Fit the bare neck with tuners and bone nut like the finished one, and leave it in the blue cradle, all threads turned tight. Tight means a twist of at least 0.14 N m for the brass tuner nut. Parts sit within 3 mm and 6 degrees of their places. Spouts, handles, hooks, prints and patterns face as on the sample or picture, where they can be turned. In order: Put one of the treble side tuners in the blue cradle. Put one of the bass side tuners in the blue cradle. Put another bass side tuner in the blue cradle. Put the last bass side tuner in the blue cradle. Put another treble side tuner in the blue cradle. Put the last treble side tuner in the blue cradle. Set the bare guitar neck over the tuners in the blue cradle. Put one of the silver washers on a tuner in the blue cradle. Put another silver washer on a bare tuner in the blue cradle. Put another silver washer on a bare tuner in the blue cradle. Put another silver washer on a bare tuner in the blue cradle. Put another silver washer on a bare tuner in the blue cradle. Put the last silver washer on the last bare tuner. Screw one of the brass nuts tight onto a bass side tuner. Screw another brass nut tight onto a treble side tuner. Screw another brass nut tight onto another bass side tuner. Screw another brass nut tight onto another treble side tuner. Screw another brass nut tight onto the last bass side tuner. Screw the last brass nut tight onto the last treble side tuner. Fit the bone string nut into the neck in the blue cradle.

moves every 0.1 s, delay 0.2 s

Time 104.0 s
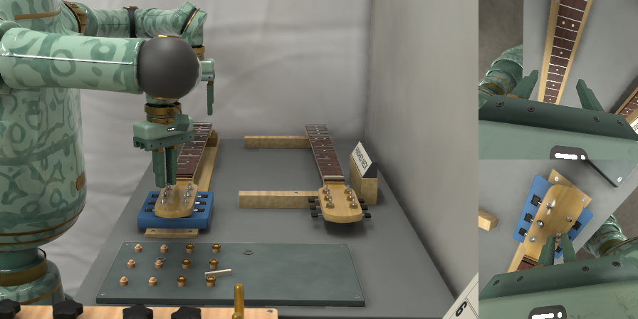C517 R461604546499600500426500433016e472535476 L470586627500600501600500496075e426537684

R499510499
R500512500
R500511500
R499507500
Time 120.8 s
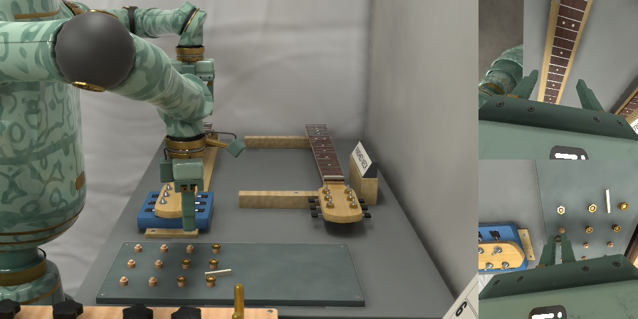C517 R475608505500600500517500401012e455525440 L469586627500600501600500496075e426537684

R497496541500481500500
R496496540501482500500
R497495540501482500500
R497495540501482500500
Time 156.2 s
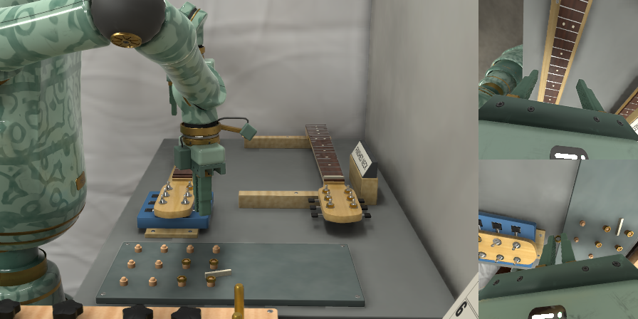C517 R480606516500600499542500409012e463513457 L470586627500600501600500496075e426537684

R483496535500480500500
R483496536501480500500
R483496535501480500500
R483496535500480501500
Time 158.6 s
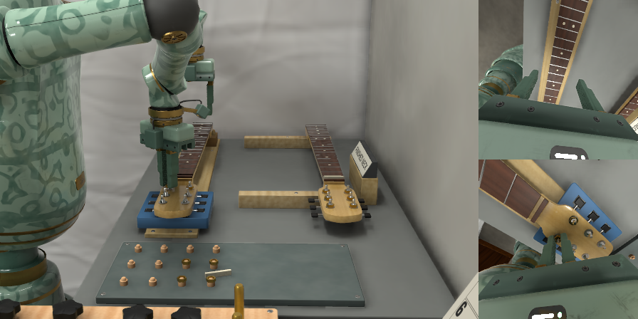C517 R461608556499600499569500428012e471517494 L470586627500600501600500496075e426537684

R500501500500556499500
R500501500500556499500
R500501501500556499500
R500501500501556499500
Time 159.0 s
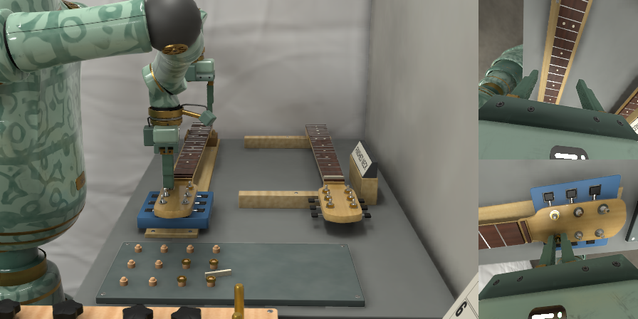C517 R461608556499600499497499400012e472521492 L470586627500600501600500496075e426537684

R500501501501556499500e502518492
R500501501500556500500
R500501501500556500500
R500501500500556499500
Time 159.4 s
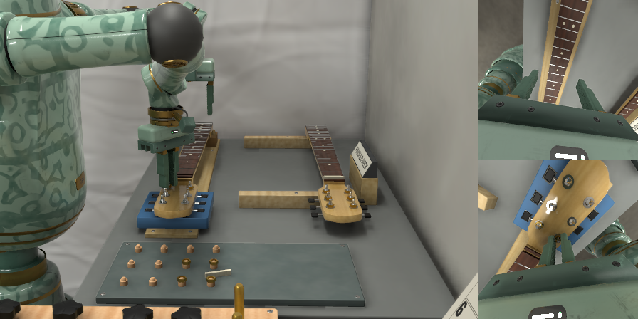C517 R461608556500600499426499432012e473526490 L470586627500600501600500496075e426537684

R500501500500556499500
R501501500501556499500
R501501501500556499500
R501501501500557499500
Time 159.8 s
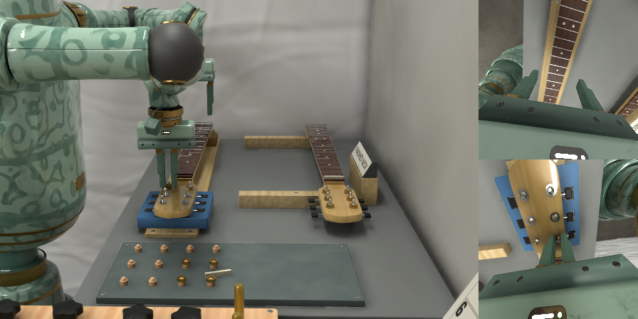C517 R461608556499600499400499505012e473532488 L470586627500600501600500496075e426537684

R501501501500557499500
R501501500501556499500
R501501500501556499500e496523495
R501501500500556500500
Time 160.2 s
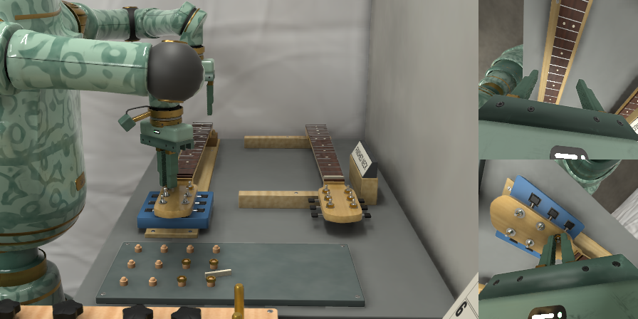C517 R461608556499600499434500575012e473539487 L470586627500600501600500496075e426537684

R501501500500556500500
R501501500500556499500
R501501500500556499500
R501501500500556500500
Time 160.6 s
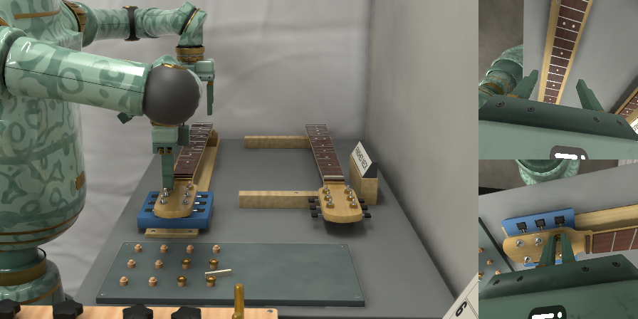C517 R461608556499600500507500600012e471548485 L469586627500600501600500496075e426537684

R501501500500556500500e496514500
R501501500500556499500e498507501
R501501500500556499500e498507501
R501501500500556499500
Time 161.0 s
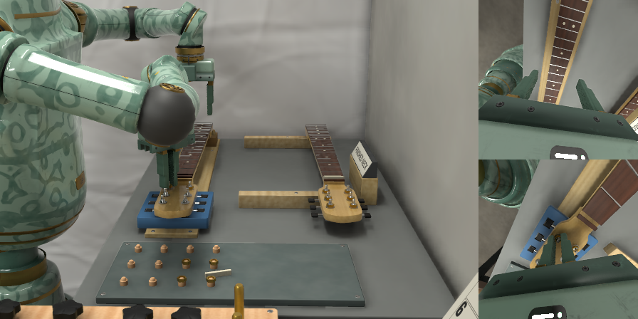C517 R461608557499600500576501565012e469555484 L470586627500600501600500496075e426537684

R501501500500556500500
R501501500500553500500
R501501500500535500500
hold
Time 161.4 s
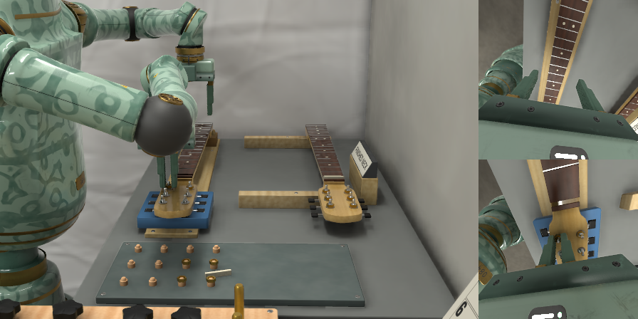C517 R461608557499600500600501491012e468559485 L470586627500600501600500496075e426537684

hold
hold
R501501500500500499510
R501501500500500499508
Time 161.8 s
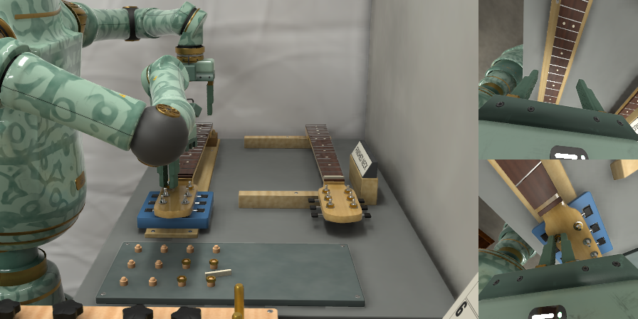C517 R461608557499600500592501461012e467562485 L470586627500600501600500496075e426537684

hold
hold
R499499500500488500500
R499499500500465500500
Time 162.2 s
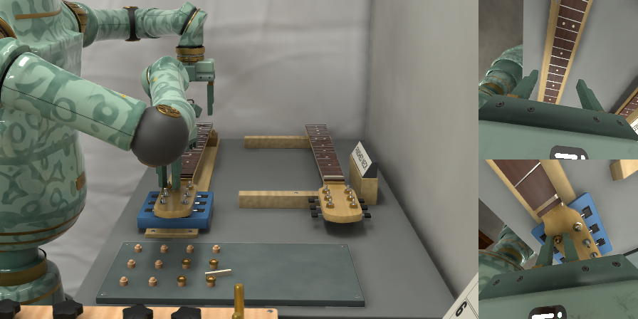C517 R462608557500600500592500461020e467562485 L470587627500600501600500496075e426537684

R500499500500448500500
R500500500500443501500
R499500500500442501500
R499499500500442500500
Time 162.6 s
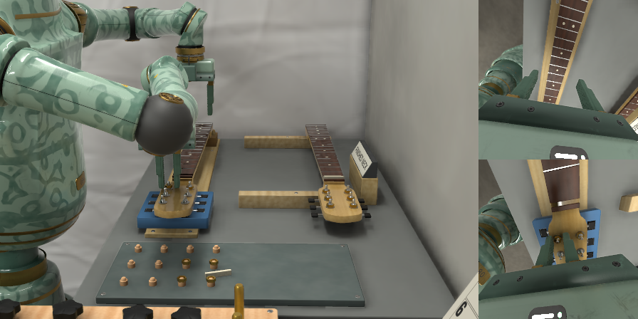C517 R461608557500600500599500513020e468558485 L470586627500600501600500496075e426537684

R500499499500442500500
R500499500500442500500
R500499500500442501500
R499499500500442501500
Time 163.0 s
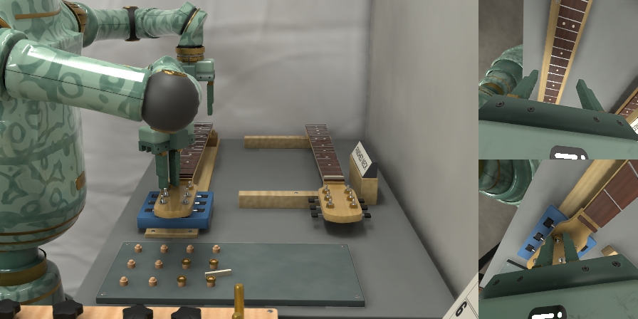C517 R461608556500600499557501582020e471549485 L470586627500600501600500496075e426537684

R500500499500442500500
R500500499500442500500
R500499500500442500500
R499499500500441501500
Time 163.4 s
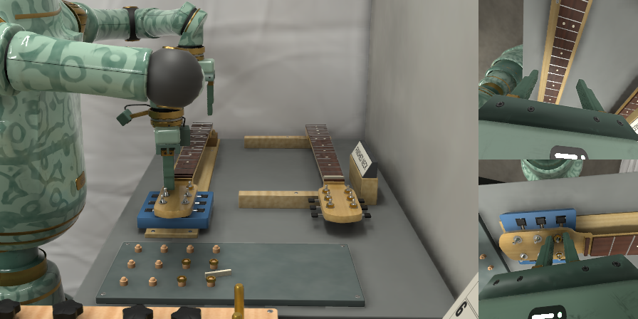C517 R461608556500600499477501597020e472540486 L470586627500600501600500496075e426537684

R499499500500441501500
R500499500500442500500
R500499500500442500500
R499500500500442501500
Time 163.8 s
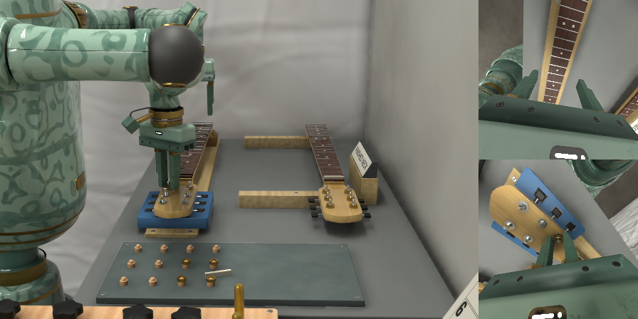C517 R461608556499600499412500548020e473533488 L470586627500600501600500496075e426537684

R499500500500442501500
R500500499500442500500
R500499500500442500500
R500499500500442501500
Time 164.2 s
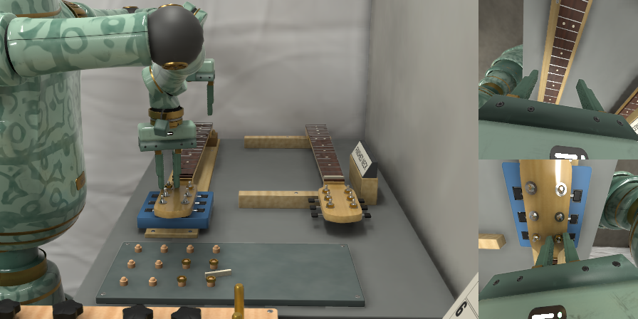C517 R461608556499600499406499467020e473526490 L470586627500600501600500496075e426537684

R500499500500442501500
R500500499500441501500
R499499499500441500500
R499499500500442500500
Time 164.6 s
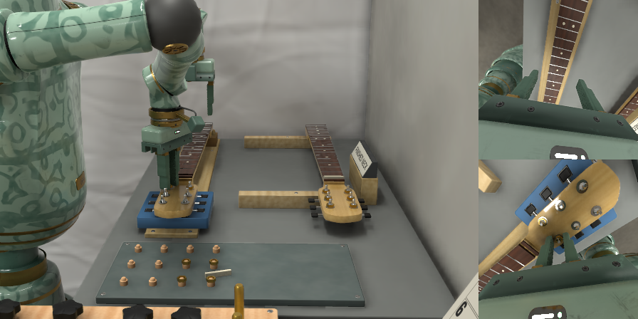C517 R461608556499600499461499408020e472520493 L470586627500600501600500496075e426537684

R499499500500442500500e498492505
R500500500500442501500
R500500500500442501500
R500500500500442500500
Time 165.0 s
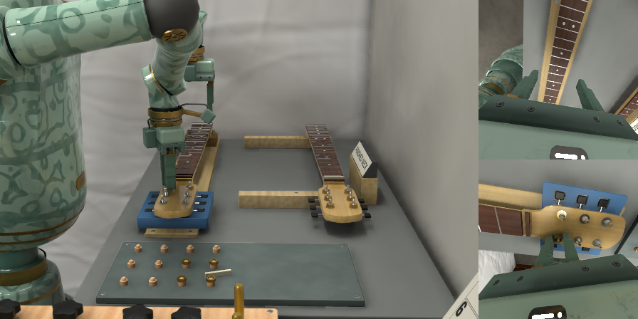C517 R461608556500600500543500409020e471516495 L470586627500600501600500496075e426537684

R499500500500454500500
R499499500500476500500
hold
hold
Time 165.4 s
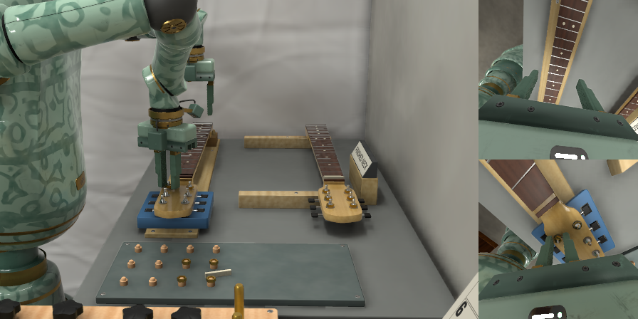C517 R461608556499600500591501459020e470513496 L470586627500600501600500496075e426537684

R500500499500500500480
hold
hold
hold
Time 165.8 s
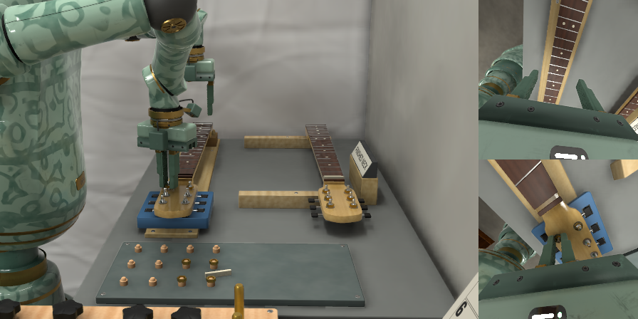C517 R461608556499600500592501462012e470513496 L470586627500600501600500496075e426537684

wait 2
R500500500499524500500
R500500500499547499500
R500500500500557499500
R500500500501557499500
R500500500501558500500
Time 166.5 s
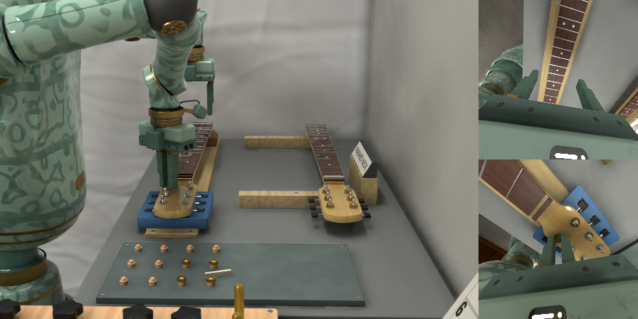C517 R461608556499600499575500434012e471514497 L470586627500600501600500496075e426537684

R500500500500558500500
R500500500500558500500e503513492
R500500500500558499500
R500500500500558499500
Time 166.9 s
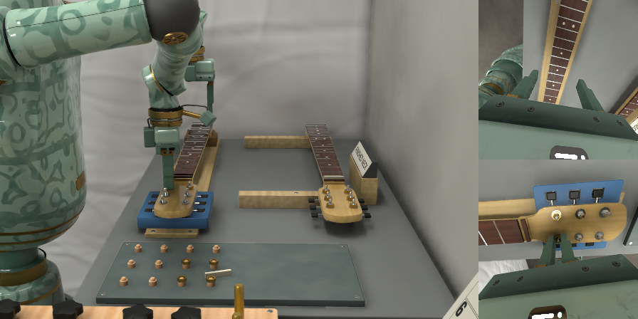C517 R461608556499600499503499400012e472517494 L470586627500600501600500496075e426537684

R500499500500558499500
R500499500501558499500
R500499500501558499500
R500499500500558499500
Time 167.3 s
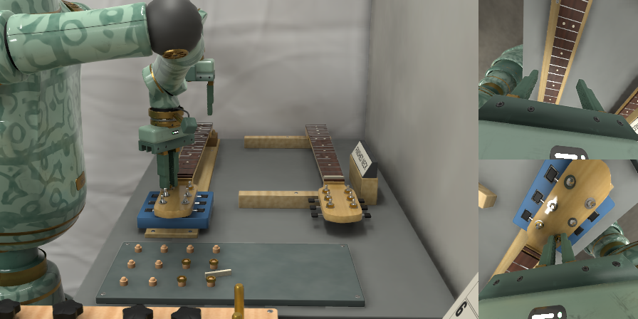C517 R461608556499600499428499431012e472523492 L470586627500600501600500496075e426537684

R500499500500558499500
R500499500500558499500
R501499500500558499500
R501499500500558499500
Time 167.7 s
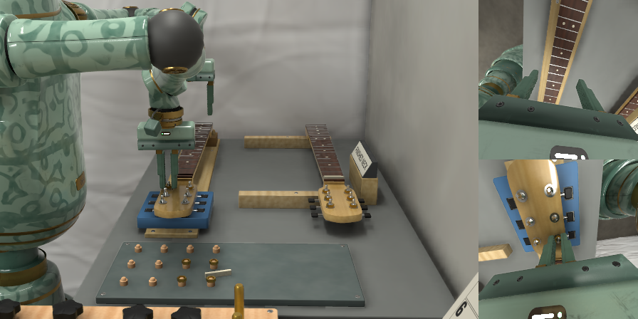C517 R461608556499600499400499507012e473528489 L470586627500600501600500496075e426537684

R501499500500558499500
R501500500500558499500e499520494
R501500500500558499500
R501499500500558499500
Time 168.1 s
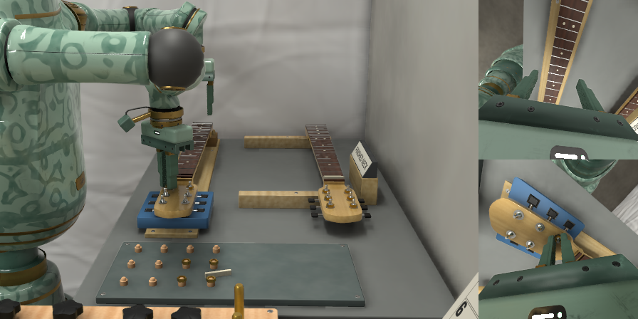C517 R461608556499600499438500578012e473535487 L470586627500600501600500496075e426537684

R501499500500558499500
R501500500500558499500
R501500500500558499500
R501499500500558499500
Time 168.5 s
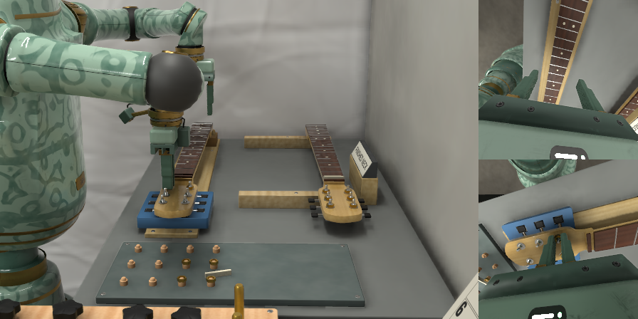C517 R461608556499600500516501599012e472543485 L470586627500600501600500496075e426537684

R501499500500558499500
R501500500500558499500
R501500500500558499500
R501499500500558499500
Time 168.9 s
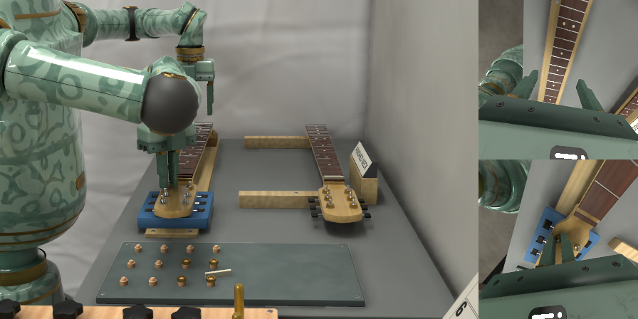C517 R461608556499600500584501554012e470551485 L470586627500600501600500496075e426537684

R501499500500554499500
R500499500500535500500
hold
hold
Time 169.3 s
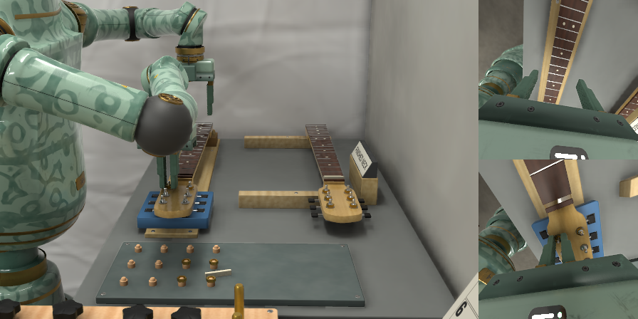C517 R461608556499600499597501476012e468559485 L470586627500600501600500496075e426537684

hold
R500499500500500499510
R501499500500500499508
R500500500
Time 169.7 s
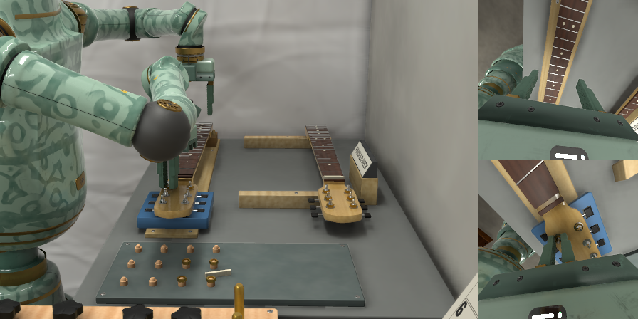C517 R461608556499600499593501464012e467560485 L470586627500600501600500496075e426537684

hold
R499500500500487500500
R499499500500465500500
R499499500500448501500
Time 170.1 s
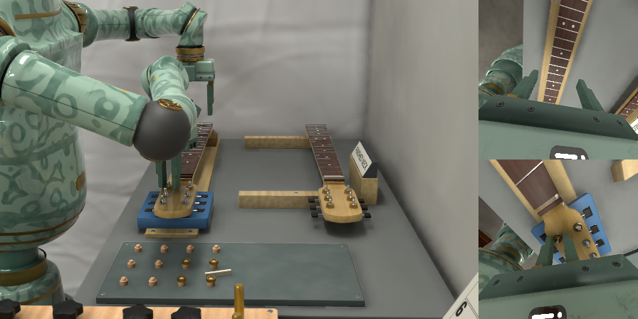C517 R461608556500600499593500464020e468560485 L470586627500600501600500496075e426537684

R500500500500442501500
R500500500500442500500
R499499500500442500500
R499499500500442500500
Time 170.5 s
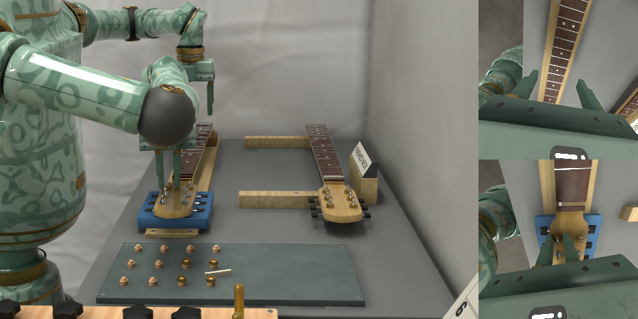C517 R461608557499600499596501527020e470553485 L470586627500600501600500496075e426537684

R500499500500442501500e503483501
R500499499500442501500
R500500499500442500500
R499500500500441500500
